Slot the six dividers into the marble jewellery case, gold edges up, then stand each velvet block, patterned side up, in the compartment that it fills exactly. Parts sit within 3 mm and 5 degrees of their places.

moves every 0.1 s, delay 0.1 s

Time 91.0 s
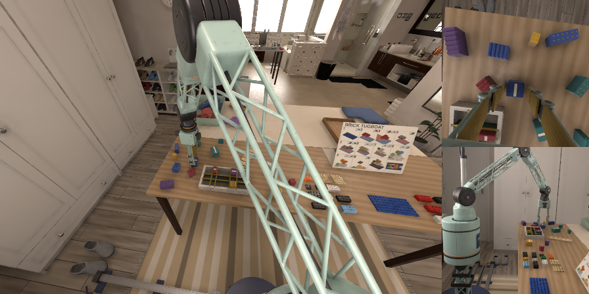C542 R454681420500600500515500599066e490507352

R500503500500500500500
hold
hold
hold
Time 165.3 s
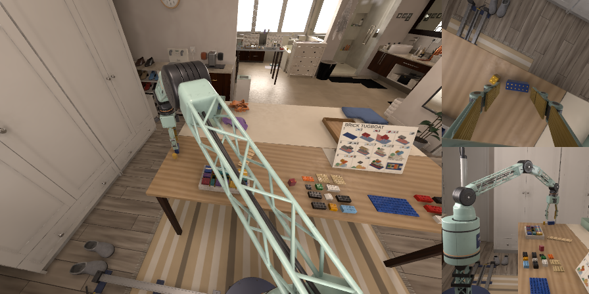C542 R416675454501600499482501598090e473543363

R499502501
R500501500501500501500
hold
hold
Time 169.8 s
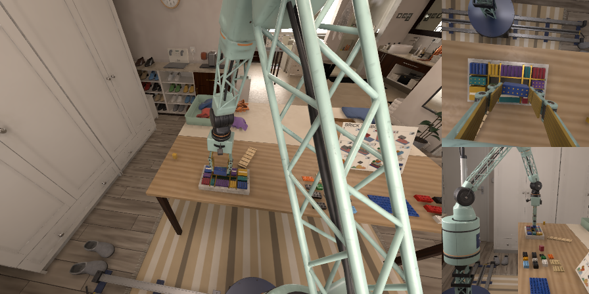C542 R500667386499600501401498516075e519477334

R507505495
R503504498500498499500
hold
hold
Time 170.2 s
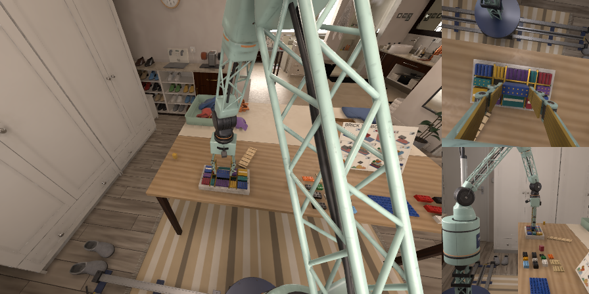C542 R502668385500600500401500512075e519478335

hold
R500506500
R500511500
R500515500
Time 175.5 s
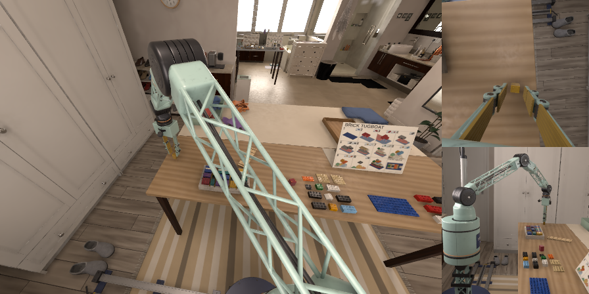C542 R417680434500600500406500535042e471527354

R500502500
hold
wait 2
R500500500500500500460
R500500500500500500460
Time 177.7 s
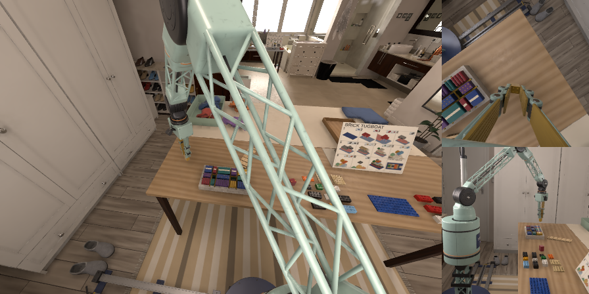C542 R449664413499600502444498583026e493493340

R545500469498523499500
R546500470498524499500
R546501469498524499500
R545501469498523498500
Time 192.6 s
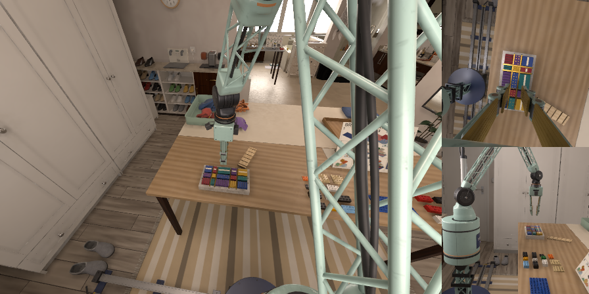C542 R503644386500600500513500599034e525465318

hold
hold
hold
hold
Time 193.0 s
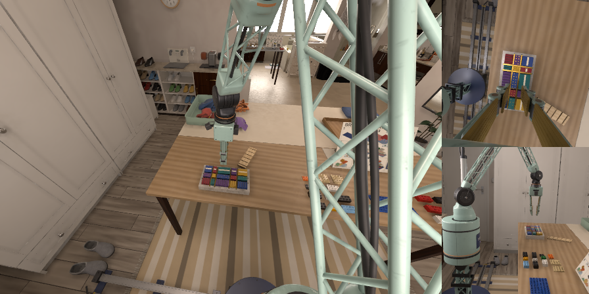C542 R503644386500600500513500599034e525465318

done
